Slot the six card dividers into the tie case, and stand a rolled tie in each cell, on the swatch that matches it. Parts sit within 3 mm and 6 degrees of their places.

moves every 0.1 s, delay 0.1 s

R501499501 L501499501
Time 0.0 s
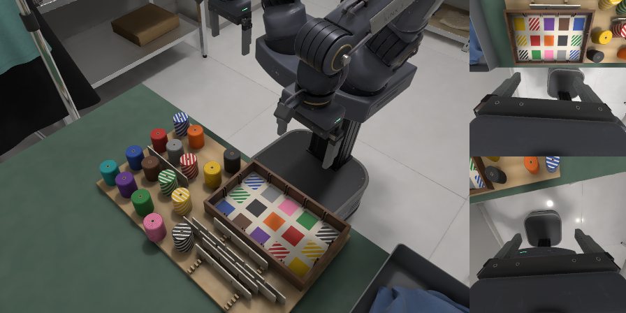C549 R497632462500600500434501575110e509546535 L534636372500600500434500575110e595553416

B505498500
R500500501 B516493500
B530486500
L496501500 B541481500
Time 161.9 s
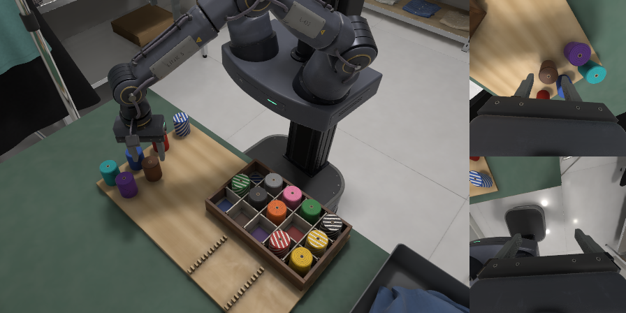C549 R449632508500600500434500575110e501550562 L444674399500600500400500499057e508578425

hold
hold
L502499500
hold
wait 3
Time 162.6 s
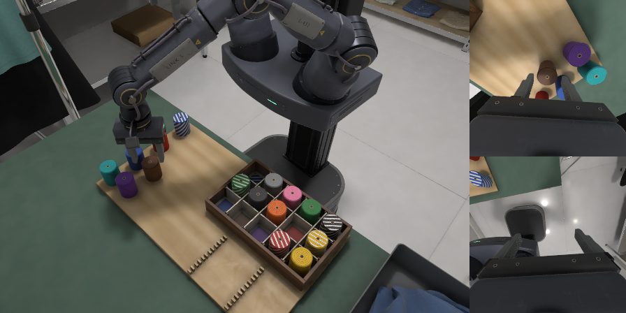C549 R449632508500600500434500575110e501550562 L444675399500600500400500499057e508578425

L502499500
L502499499
L502499499
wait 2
L501506500
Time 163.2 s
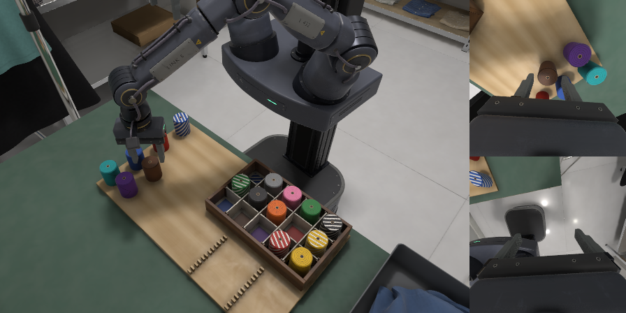C549 R449632508500600500434500575110e501550562 L444675398500600500400500499057e508578425

L502512500
L502514500
L501510500
L501506501
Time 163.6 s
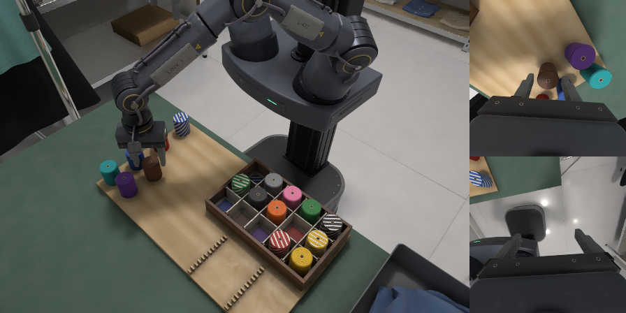C549 R449632508500600500434500575110e501550562 L445680398500600500400500499057e506581425

hold
hold
L501499500500500500483
hold
hold
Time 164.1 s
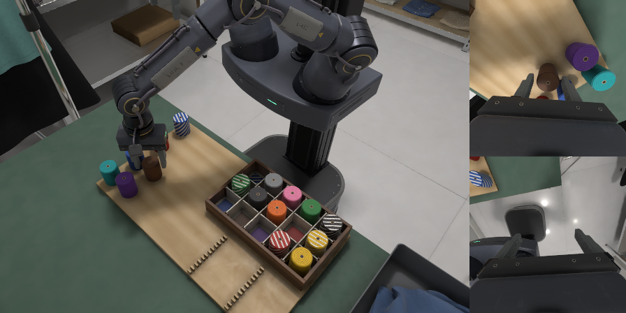C549 R449632508500600500434500575110e501550562 L445681399500600500400500499057e506581425

hold
hold
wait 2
L501499500500500501495
hold
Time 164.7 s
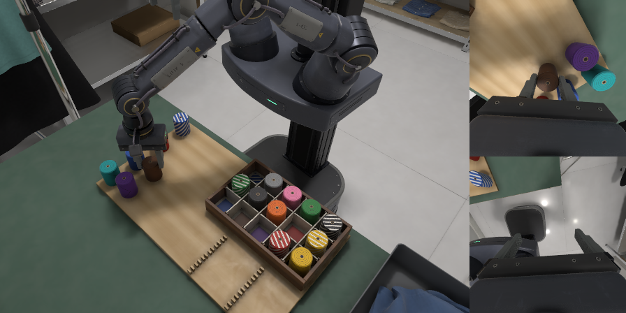C549 R449632508500600500434500575110e501550562 L445681399500600500400500499044e506581425

L501499500500500500500
hold
hold
L501492500
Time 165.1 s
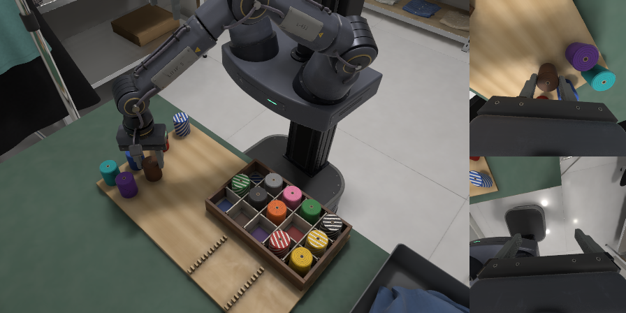C549 R449632508500600500434500575110e501550562 L445681399500600500400500499044e506581425

L501483500
L501470500
L502461499
L505461497
